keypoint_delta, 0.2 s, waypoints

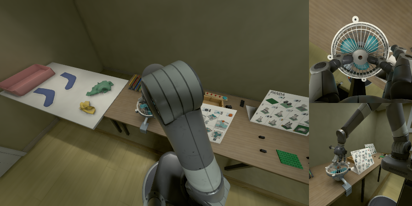R -43 659 519, -7 97 23, 97 1 26, 36, tips 0 -31 158, 30 95 176, 0 28 160, -30 96 176. Base. Camera 851, 0 79 61, 100 0 0

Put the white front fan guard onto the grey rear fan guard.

R499508500514501503486501496t500513494i500500500m500481490 B500500500
